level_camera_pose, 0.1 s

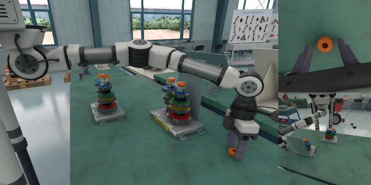R 308 364 421, -1 100 -2, -12 -2 -99, 52. Base. Camera 389, -1 35 94, 100 3 0
R577591355499600498488498401052 B500500500

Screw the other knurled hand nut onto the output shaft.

R577594355499600498487498401052
